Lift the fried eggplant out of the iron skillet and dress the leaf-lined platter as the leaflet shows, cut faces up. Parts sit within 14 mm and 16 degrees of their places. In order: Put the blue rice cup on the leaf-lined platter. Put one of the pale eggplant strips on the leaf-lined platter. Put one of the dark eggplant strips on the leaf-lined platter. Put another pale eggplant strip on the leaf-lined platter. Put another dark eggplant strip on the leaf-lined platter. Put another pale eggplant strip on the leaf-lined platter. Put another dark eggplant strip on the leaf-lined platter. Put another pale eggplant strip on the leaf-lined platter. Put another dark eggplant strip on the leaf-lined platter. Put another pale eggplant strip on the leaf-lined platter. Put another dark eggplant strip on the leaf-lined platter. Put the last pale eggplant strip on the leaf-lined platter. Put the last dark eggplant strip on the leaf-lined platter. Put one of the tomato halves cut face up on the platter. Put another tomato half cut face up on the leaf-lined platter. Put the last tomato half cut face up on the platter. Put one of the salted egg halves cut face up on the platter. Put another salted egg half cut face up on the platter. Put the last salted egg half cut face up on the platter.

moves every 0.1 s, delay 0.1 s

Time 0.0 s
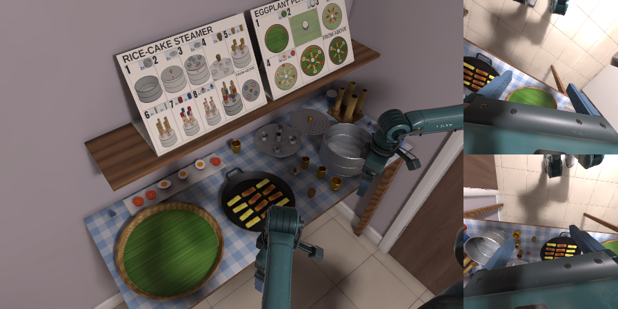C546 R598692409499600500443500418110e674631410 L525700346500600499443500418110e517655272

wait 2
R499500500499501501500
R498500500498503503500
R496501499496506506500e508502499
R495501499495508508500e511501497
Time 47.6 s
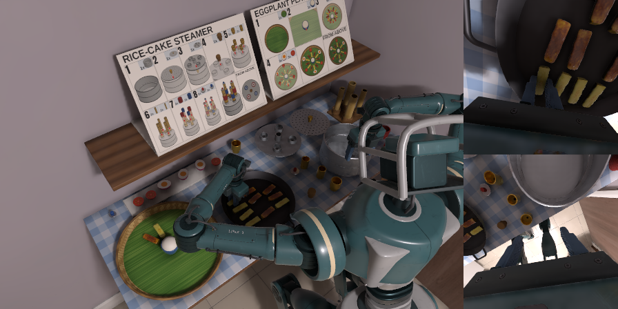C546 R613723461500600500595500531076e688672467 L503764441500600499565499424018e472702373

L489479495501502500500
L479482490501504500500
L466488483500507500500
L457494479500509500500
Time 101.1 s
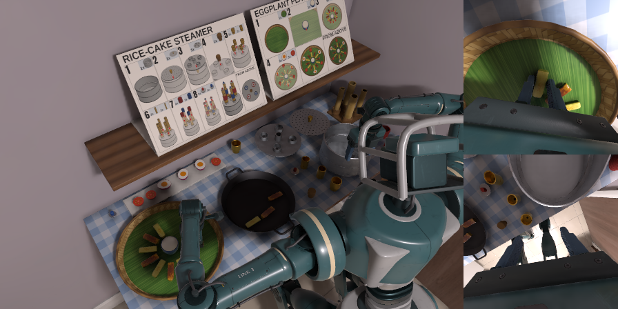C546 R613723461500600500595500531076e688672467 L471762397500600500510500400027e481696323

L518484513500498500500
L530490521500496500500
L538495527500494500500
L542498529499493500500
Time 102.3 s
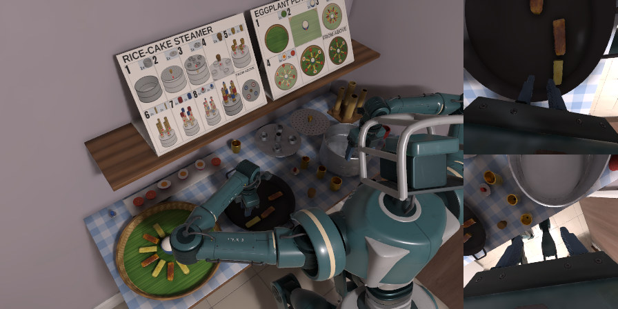C546 R613723461500600500595500531076e688672467 L518757429500600499536499407027e472701373

L543500529501493500500
L541501528500493500500
L538503526500493500500
L529505520501495500500
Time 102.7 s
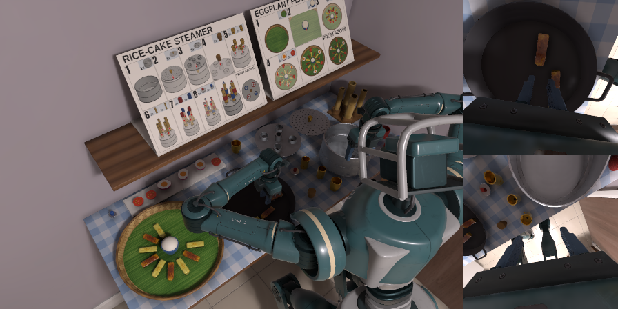C546 R613723461500600500595500531076e688672467 L536757441500600499546500411027e480704396

L518507513
L508506506500499499500
hold
L500500500
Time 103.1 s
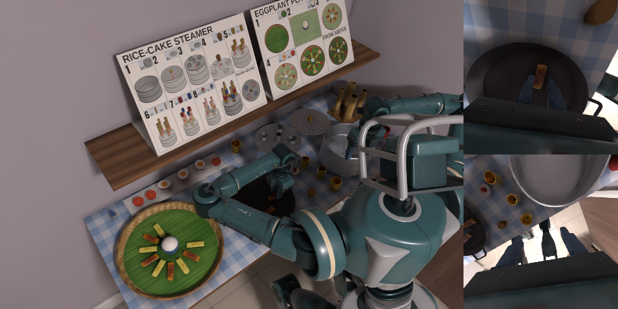C546 R613723461500600500595500531076e688672467 L543760446500600499549499413027e483705401

hold
L500500500
L499505500e499497499
L497510500e499500498
L497512500
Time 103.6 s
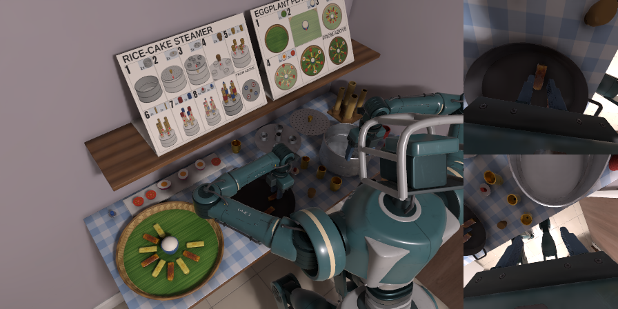C546 R613723461500600500595500531076e688672467 L543761446500600500549500413027e482705401

L499512500500500500497
L500508500
L500503500500500500497
hold
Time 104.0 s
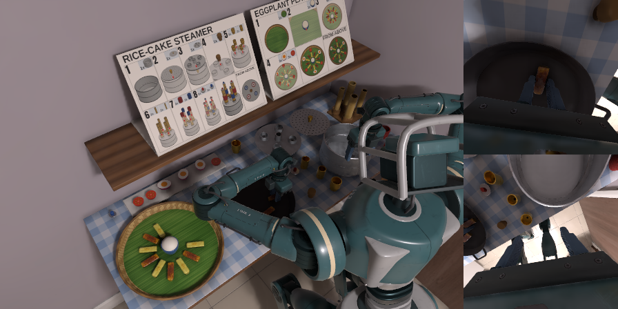C546 R613723461500600500595500531076e688672467 L542765446500600500549499413020e482707400

L500500500500500500497
hold
L500500500500500500497
hold
L500500500500500500497
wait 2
L500492500
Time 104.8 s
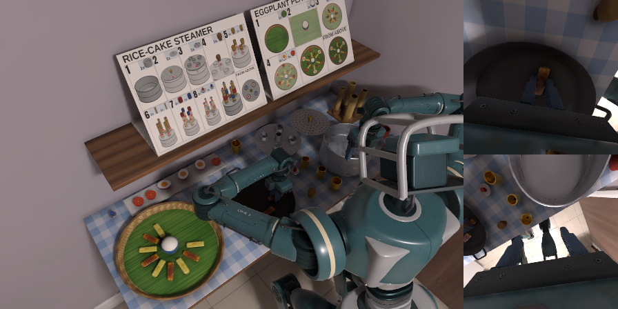C546 R613723461500600500595500531076e688672467 L542765446500600500549499413019e482707400

L498483500
L490480496
L481482490500499500500
L470488483500498500500
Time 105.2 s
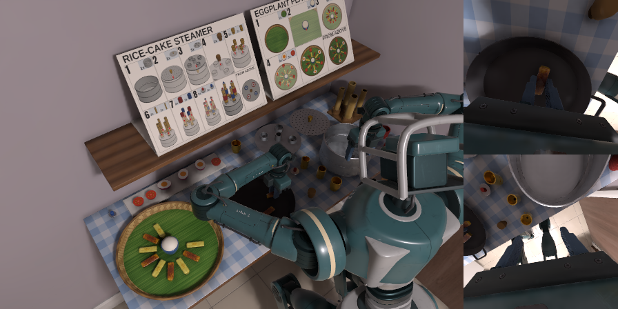C546 R613723461500600500595500531076e688672467 L536757443500600500550500413019e480703396

L460493479
L455497476500498500500
L454500475500498500500
L454500476500498500500
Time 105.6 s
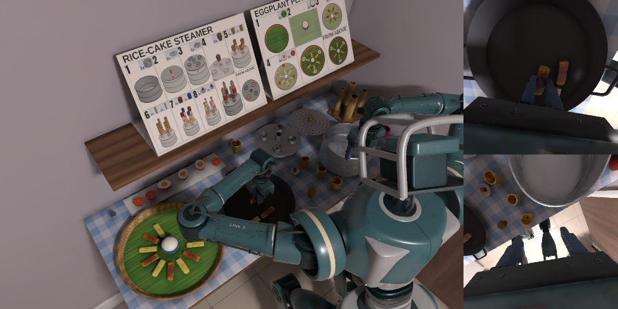C546 R613723461500600500595500531076e688672467 L517756433501600500552500415019e472702375

L454500476
L454500476500498501500
L454500475
L453500475499498500500
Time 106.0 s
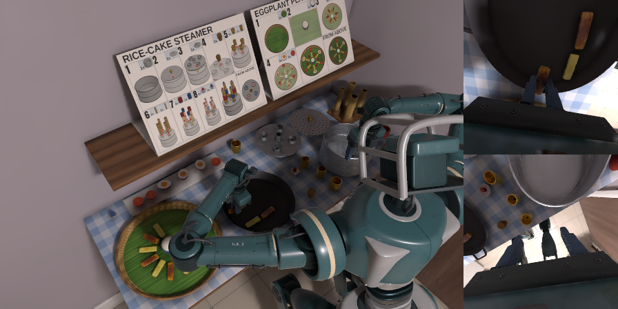C546 R613723461500600500595500531076e688672467 L497756423500600500554500416019e471700354

L453500476499498500500
L455500477500498501500
L454501476500498501500
L455502476500498500500
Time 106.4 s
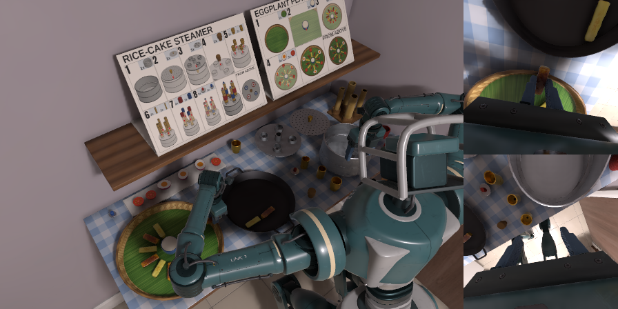C546 R613723461500600500595500531076e688672467 L480756414500600500556500417019e474698339

L459504478500498500500
L470508484
L481511490
L491508495
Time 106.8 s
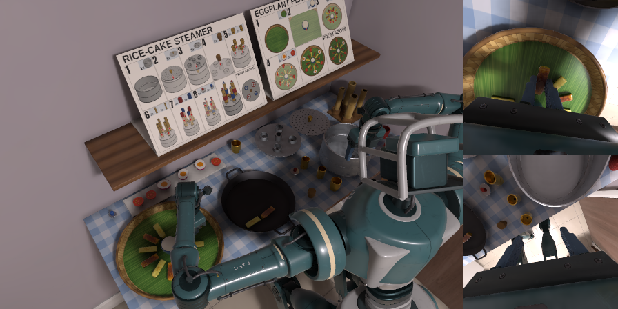C546 R613723461500600500595500531076e688672467 L466759407501600500558500418019e476697333

hold
L500499500500499501500
hold
hold
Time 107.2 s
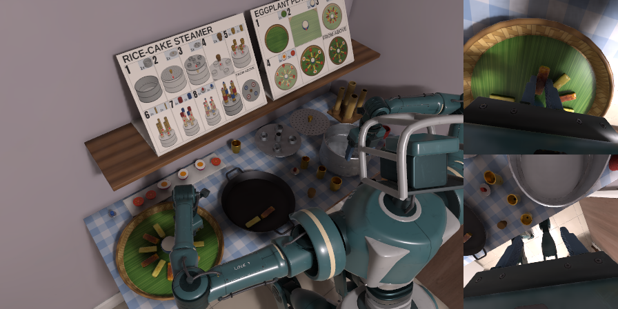C546 R613723461500600500595500531076e688672467 L465759406500600500558500419019e476697332

L499505499
L497510497
L498513497
L499512499
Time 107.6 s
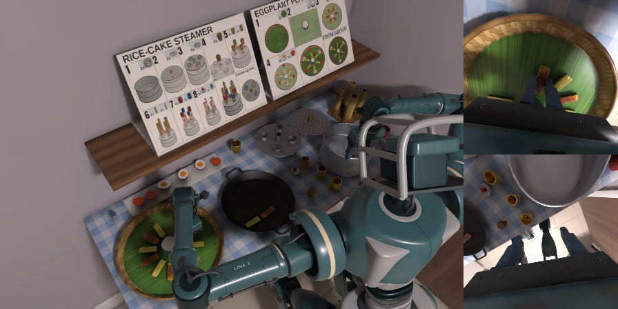C546 R613723461500600500595500531076e688672467 L465763406500600500558500419019e477697332

L500508500
L500503500500500500508
hold
hold
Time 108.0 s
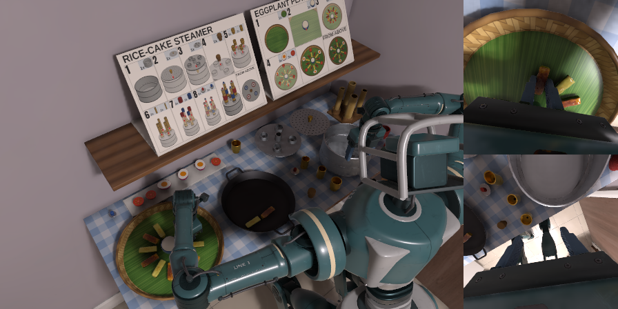C546 R613723461500600500595500531076e688672467 L465765405500600500558500419027e476697332

hold
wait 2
L500492500
L503483501
L513481503
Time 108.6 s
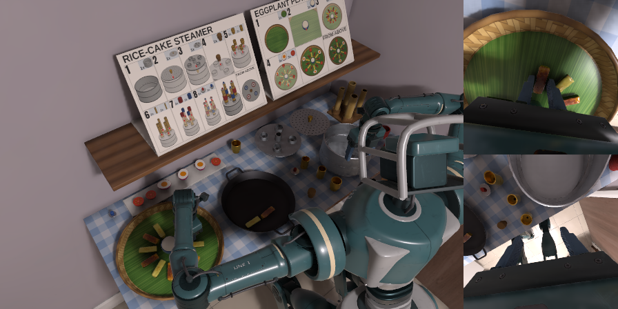C546 R613723461500600500595500531076e688672467 L465762406500600500558500419027e477697332

L524484506
L537490510
L548495513
L552499513
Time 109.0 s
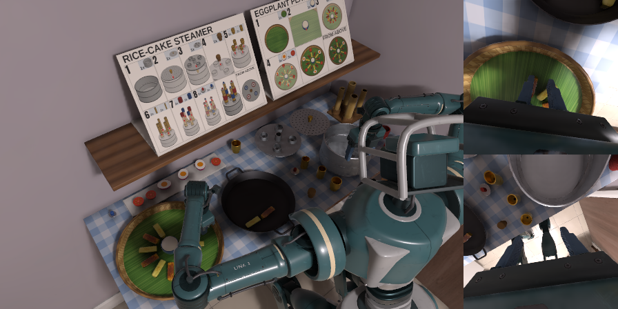C546 R613723461500600500595500531076e688672467 L480757409499600500558500419027e476697334

L552500512500499499500
L552500512
Re499500500 L552501513e492504533
L552501513e493503540
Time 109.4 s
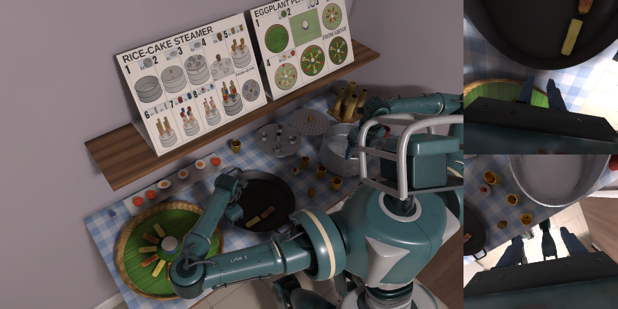C546 R613723461500600500595500531076e688672467 L505757415499600500559500419027e472699346

L546502511
L536506508
L524508506500499499500
L512505503
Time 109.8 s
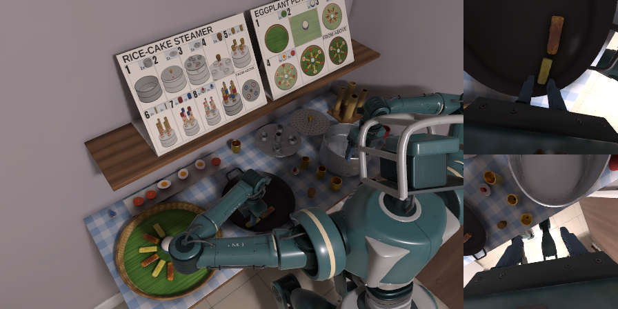C546 R613723461500600500595500531076e688672467 L518759418500600500560500420027e471701360

hold
L500500500
hold
L499501500
L499505499500501500500
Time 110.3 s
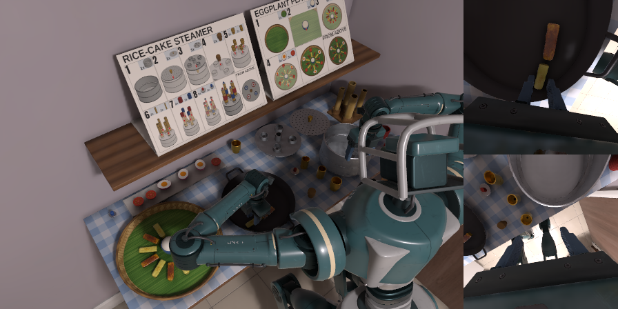C546 R613723461500600500595500531076e688672467 L519760418500600500560500420027e471702361

L499510499500502500500
L499513499
L499512499500501500497
L500508500500500500500
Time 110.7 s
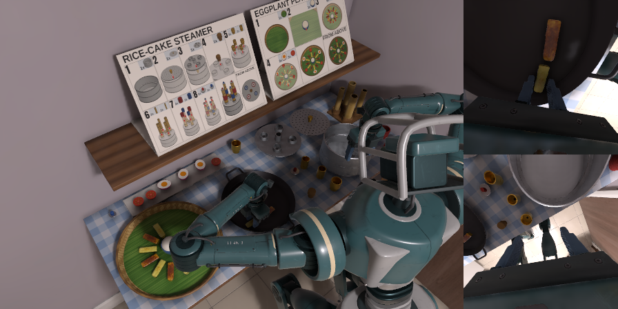C546 R613723461500600500595500531076e688672467 L519764418500600500558500419024e471703360

L500504501500500500497
hold
L500500500500500500497
hold
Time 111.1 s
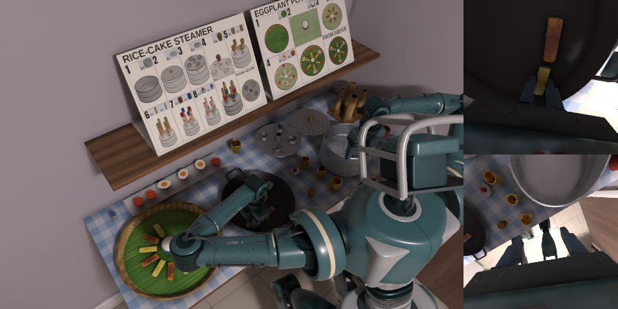C546 R613723461500600500595500531076e688672467 L519765418500600500558500419019e471703360

L500500500500500500497
hold
L500500500500500500497
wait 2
L500491500
L498483500
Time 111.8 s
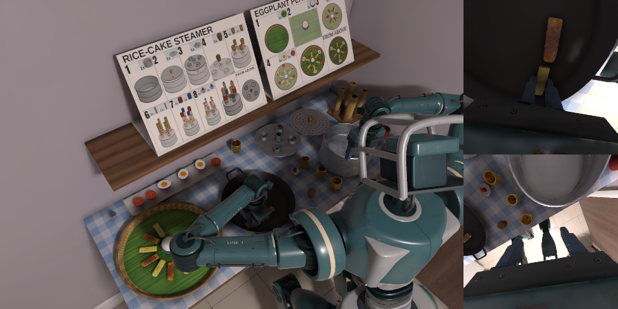C546 R613723461500600500595500531076e688672467 L519764418500600500558500419018e471703360

L490480499500498500500
L480483498500496500500
L466488497500492500500
L456495496500489500500
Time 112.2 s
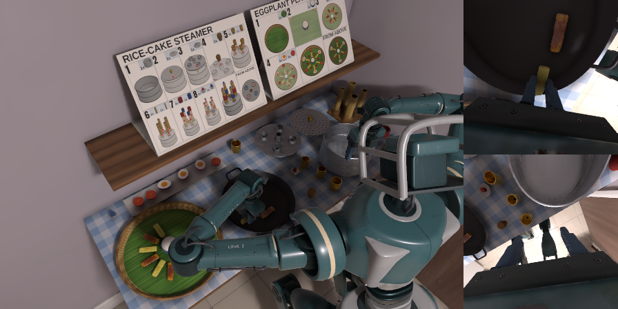C546 R613723461500600500595500531076e688672467 L508757417500600500565500424018e471700353

L450498495500488500500
L449500495500488500500
L448500495500487501500
L449500495500487501500
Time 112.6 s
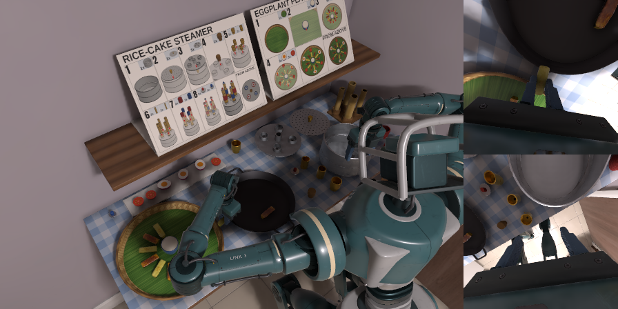C546 R613723461500600500595500531076e688672467 L489756415501600500577500436018e473699342

L449500495500487501500
L449501495500487500500
L451502495500487500500
L455504496500489501500
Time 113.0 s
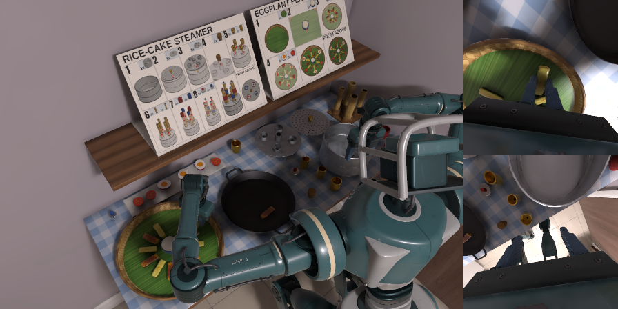C546 R613723461500600500595500531076e688672467 L465757413501600500589499454018e474698339

L467508497500493501500
L479510498500496501500
L490507499
hold
